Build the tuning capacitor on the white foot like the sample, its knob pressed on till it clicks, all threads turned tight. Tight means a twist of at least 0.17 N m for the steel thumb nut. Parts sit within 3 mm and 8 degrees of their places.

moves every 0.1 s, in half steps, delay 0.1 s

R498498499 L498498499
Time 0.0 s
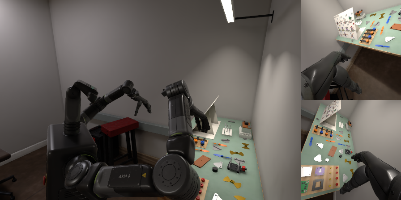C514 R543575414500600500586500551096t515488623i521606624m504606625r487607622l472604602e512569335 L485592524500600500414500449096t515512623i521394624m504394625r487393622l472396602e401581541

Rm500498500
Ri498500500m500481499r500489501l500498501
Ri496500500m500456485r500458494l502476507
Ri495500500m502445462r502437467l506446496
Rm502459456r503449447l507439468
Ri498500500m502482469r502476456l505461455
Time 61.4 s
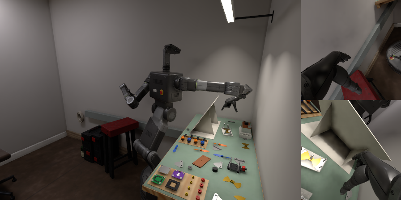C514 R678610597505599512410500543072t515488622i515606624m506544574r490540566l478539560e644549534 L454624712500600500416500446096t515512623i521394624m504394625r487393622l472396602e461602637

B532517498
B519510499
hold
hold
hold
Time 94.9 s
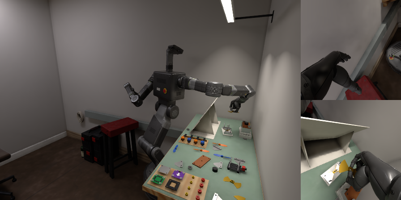C514 R664605556495600500481500598003t518533606i520558608m506545563r490543556l478542551e607546507 L459624720500600500416500447096t515512623i521394624m504394625r487393622l472396602e466602646

R485570523501396496500
R484578518503396497500
R485578514503408497500
R488574511503420497500
R492562506503446497500
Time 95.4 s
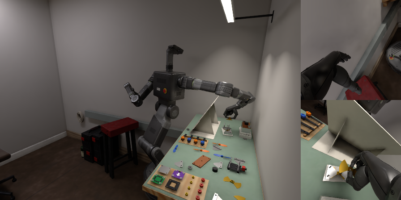C514 R660622560498600499415499553003t518533606i520558608m506545563r490543556l478542551e625549517 L459624720500600500416500446096t515512623i521394624m504394625r487393622l472396602e466602646

R494548505502464499500
R497530503
R499512504500494500500
hold
hold
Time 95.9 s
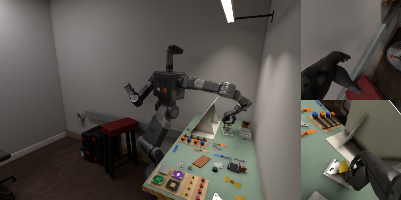C514 R659631561499600500406499533003t518533606i520558608m506545563r490543556l478542551e628550519 L459624720500600500416500446096t515512623i521394624m504394625r487393622l472396602e466602646

R501498502500506500500
R501502504500512500500
R501506502
R499508502
R501508502
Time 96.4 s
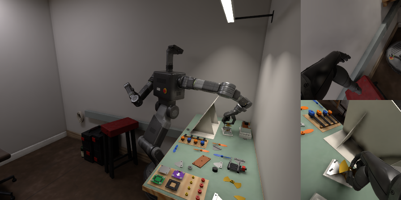C514 R659632561499600500407499538003t518533606i520558608m506545563r490543556l478542551e628550519 L459624720500600500416500446096t515512623i521394624m504394625r487393622l472396602e466602646

R501510504
R501514504
R501520502
R501520502
R501518502
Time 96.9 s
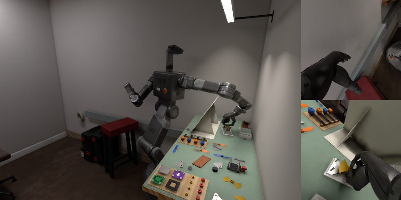C514 R659636561499600500407499538003t518533606i520558608m506545563r490543556l478542551e629551520 L459624720500600500416500446096t515512623i521394624m504394625r487393622l472396602e466602646

R501514502
R499510502
R501510502
R501512502
R501518502
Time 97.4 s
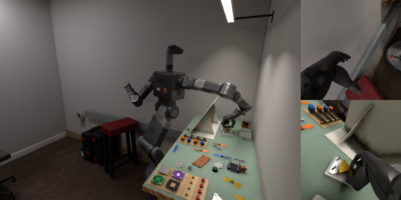C514 R659640561499600500407499538003t517533606i520558608m506545563r490543556l478542551e630552521 L459624720500600500416500446096t515512623i521394624m504394625r487393622l472396602e466602646

R501520502
R501520502
R501516502
R501512502
hold
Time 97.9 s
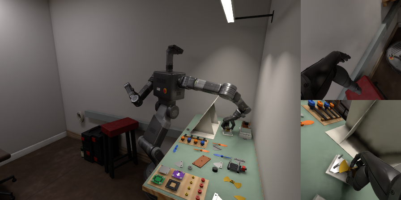C514 R659644561499600500407499538003t517533606i520558608m506545563r490543556l478542551e632553522 L459624720500600500416500446096t515512623i521394624m504394625r487393622l472396602e466602646

R502502501
hold
R501500502
R501500502
hold
Rt500502499i500496498
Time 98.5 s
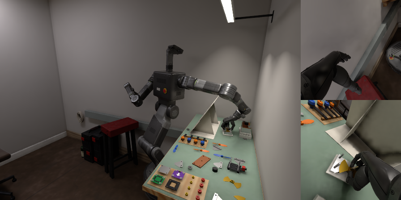C514 R659644561499600500407499538003t517533606i520558608m506545563r490543556l478542551e632553523 L459624720500600500416500446096t515512623i521394624m504394625r487393622l472396602e466602646

Rt500499500i500499500
Ri500501500
Rt500498500i500502500
Rt500498500i500502499
Rt500497500i500503500
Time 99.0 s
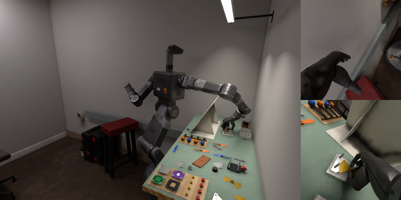C514 R659645561499600500407499538007t517531606i519561608m506545563r490543556l478542551e632553523 L459624720500600500416500446096t515512623i521394624m504394625r487393622l472396602e466602646

Rt500497500i500504500
Ri499504500m500499505r500498503l500499503
Rm500499506r500498506
Ri499501500m500500506r500498506l501498506
R499492502m500499505r500500503l501499505
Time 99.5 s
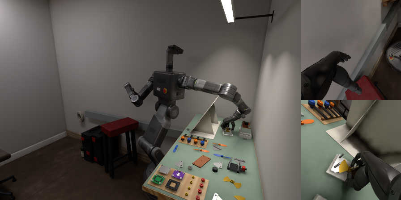C514 R659644561499600501407499538011t517528606i518565608m506544569r490540561l478540554e632553523 L459624720500600500416500446096t515512623i521394624m504394625r487393622l472396602e466602646

R499480502m500499504r500500502l501499505
R499462502r500500502
R499444504
R501430504m500500501r500500502
R501424502
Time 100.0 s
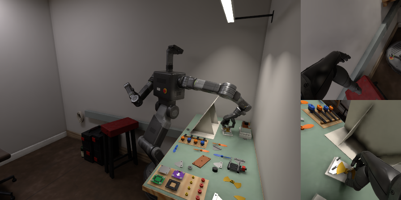C514 R659635561499600500407499538011t517528606i518565608m506543573r490540564l479539559e628551520 L459624720500600500416500446096t515512623i521394624m504394625r487393622l472396602e466602646

R501424502m500500501
R501426502i499500500m500500501r500500501
R501440502
R501466502
hold
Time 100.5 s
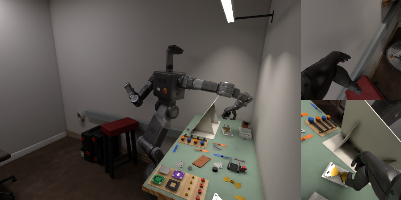C514 R659620561500600501407499538011t517528606i517565608m506543574r490540566l479539559e624548517 L459624720500600500416500446096t515512623i521394624m504394625r487393622l472396602e466602646

hold
hold
Rt500500501i500501502
R499498502t500494509i498509511
Rt501480517i497524517
Rt501470516i498533513
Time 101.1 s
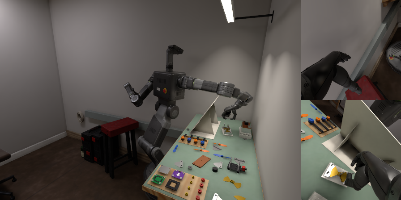C514 R659620561499600500407499538032t518516620i515583624m506543574r490540566l479539559e624548517 L459624720500600500416500446096t515512623i521394624m504394625r487393622l472396602e466602646

Rt500467508i500526505
Rt498478500i501516498
Rt497489498
hold
hold
